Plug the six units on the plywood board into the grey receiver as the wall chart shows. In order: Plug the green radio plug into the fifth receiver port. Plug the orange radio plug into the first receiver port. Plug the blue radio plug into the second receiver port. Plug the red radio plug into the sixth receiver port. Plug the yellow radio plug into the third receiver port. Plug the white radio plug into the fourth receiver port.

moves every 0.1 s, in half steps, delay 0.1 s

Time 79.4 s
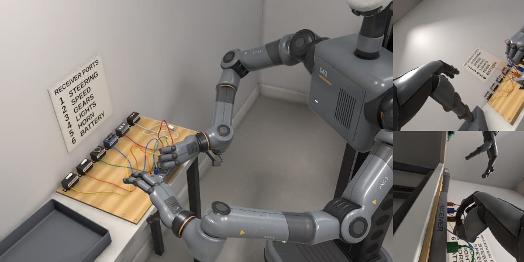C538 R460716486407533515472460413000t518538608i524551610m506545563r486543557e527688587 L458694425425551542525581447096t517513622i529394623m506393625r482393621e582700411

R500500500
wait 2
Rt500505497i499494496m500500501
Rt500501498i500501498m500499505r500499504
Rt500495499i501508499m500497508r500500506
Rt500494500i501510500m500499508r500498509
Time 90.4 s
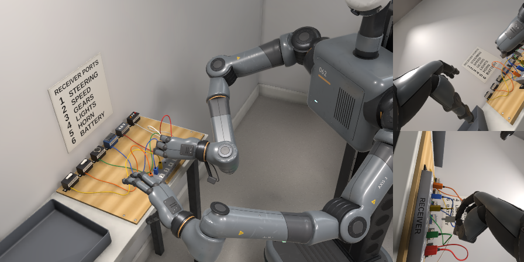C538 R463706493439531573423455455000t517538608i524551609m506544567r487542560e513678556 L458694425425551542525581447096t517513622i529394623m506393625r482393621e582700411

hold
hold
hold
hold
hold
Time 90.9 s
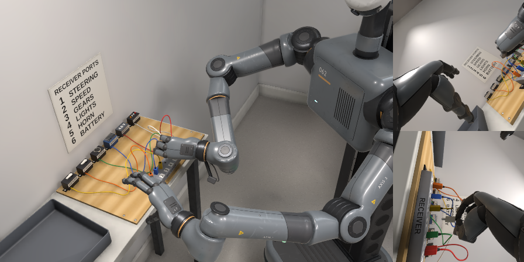C538 R463706493439531573423455455000t517538608i524551609m506544567r487542560e513678556 L458694425425551542525581447096t517513622i529394623m506393625r482393621e582700411

R502504502500490496500
R504510504502480494500
R504520504502478492500
R504528504500482492500
R502526502500490496500
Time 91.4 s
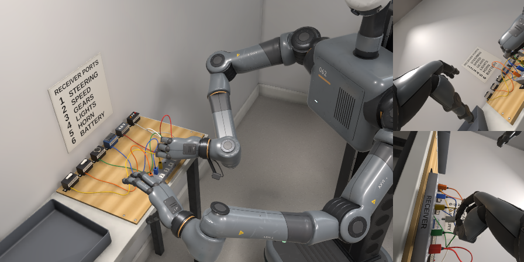C538 R463710494431534564428460443000t517538608i524551609m506544567r487542560e514677563 L458694425425551542525581447096t517513622i529394623m506393625r482393621e582700411

R500518500
R500512498
R500510500
Ri500496498
R500504500i500497499
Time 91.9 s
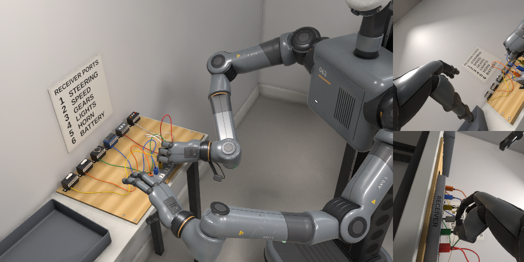C538 R463713494430534563429460442000t517538608i524551609m506544567r487542560e514678564 L458694425425551542525581447096t517513622i529394623m506393625r482393621e582700411

Ri500496498
Rt501505498m500501499r500500499
Ri500495497m500501498r500500498
Rt501506497r500501498
Rt501507497i500494497m500500498r500501498
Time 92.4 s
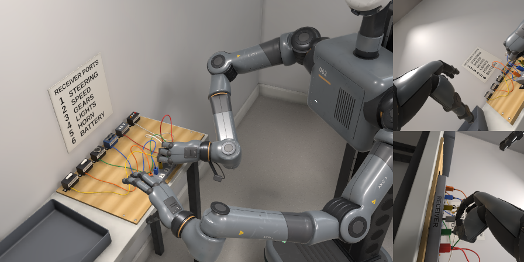C538 R463714493430534563429460442000t518538608i524551609m506545565r487542558e514679563 L458694425425551542525581447096t517513622i529394623m506393625r482393621e582700411

Rm500500498
Rr500500499
R500506500
R500508500
R500514502
R498522504
R498526504e500504496
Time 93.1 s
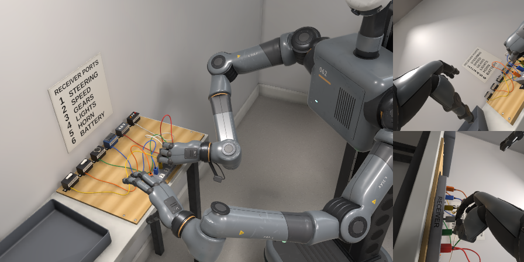C538 R463714493430534563429459443000t518539608i524552609m506545564r486543557e514679563 L458693425425551542525581447096t517513622i529394623m506393625r482393621e582700411

R498526504
R498524504
R498520504
R500510502
R500502502
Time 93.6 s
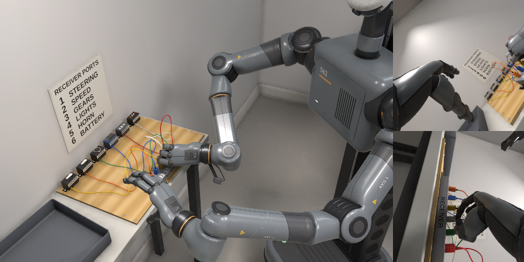C538 R463716493430534562429458443000t518539608i524552609m506545564r486543557e514679563 L458693425425551542525581447096t517513622i529394623m506393625r482393621e582700411

R498500500
hold
hold
R500502502
hold
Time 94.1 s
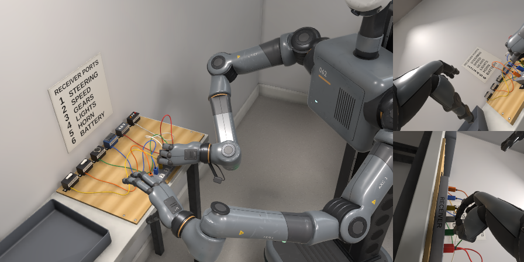C538 R463715493430534563429459442000t518539608i524552609m506545564r486543557e514679563 L458694425425551542525581447096t517513622i529394623m506393625r482393621e582700411

hold
Rt501505497i500495497
Rt500500498i500500498m500499505r500499504
Rt500495499i501507499m500500506r500500506
Rt500493500i501509500m500498508r500498509
R500500500t500493501i501510501m500500507
Ri501509502
Rt500499500m500501503
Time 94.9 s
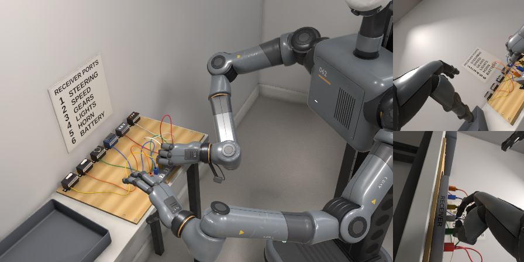C538 R464715494430534563429460442002t518532608i525559608m506543573r487540566e514679563 L458693425425551542525581447096t517513622i529394623m506393625r482393621e582700411

Ri501506502
R498498496
R500496496i501506502
R505490490
R513484481
R526478472500498500500
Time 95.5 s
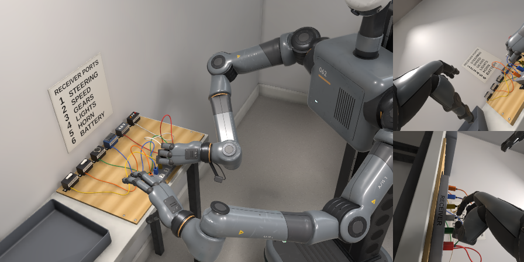C538 R464714493430534563429460442006t518532608i525564610m506544575r487540566e514679562 L458694425425551542525581447096t517513622i529394623m506393625r482393621e582700411

R536472468498494502500i500499500
R532474474i500496499
R517486487
R504496498i500497499 L500500502
hold
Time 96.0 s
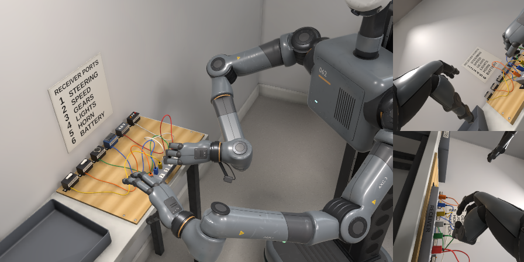C538 R471709487428534560431459441005t518532608i525562609m506544575r487540566e514679559 L458694425425551542525581447096t517513622i529394623m506393625r482393621e582700411

hold
R521468485498492502500t500493500i501506500e494482498
R538440472496486504500t500487500i501512500e490472493
R532444476496488504500t500484502i502517501
R517466489498494502500t499486503i501513503
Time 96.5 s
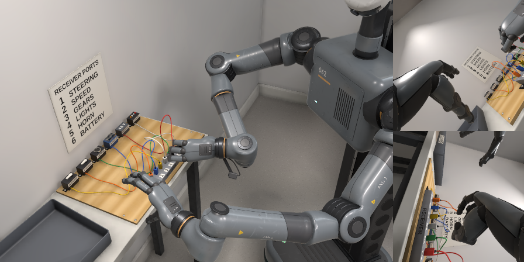C538 R476701483424534555436456437017t518524608i526569609m506544575r487540566e512675559 L458694425425551542525581447096t517513622i529394623m506393625r482393621e582700411

R504482498498496500500t500492502
R500492500t500496501
Ri500501500
R502498500
L500500498
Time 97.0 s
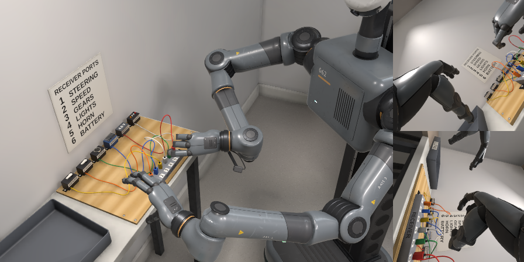C538 R477698482422534553437456436032t517513610i527580612m506544575r487540566e512674559 L458694425425551542525581447096t517513622i529394623m506393625r482393621e582700411

hold
hold
hold
hold
hold
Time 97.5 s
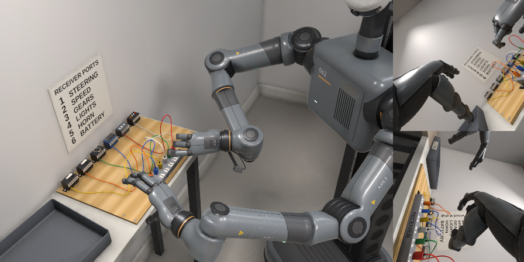C538 R477698482422534553437456436033t517513610i527580612m506544575r487540566e512674559 L458694425425551542525581447096t517513622i529394623m506393625r482393621e582700411

hold
hold
hold
hold
hold
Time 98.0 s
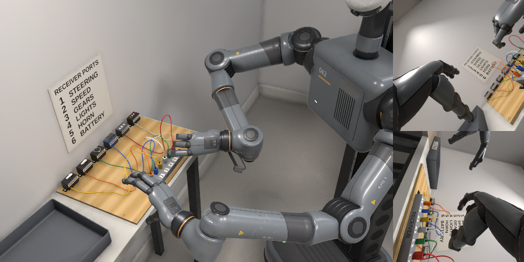C538 R477698482422534553437456436033t517513610i527580612m506544575r487540566e512674559 L458694425425551542525581447096t517513622i529394623m506393625r482393621e582700411

done
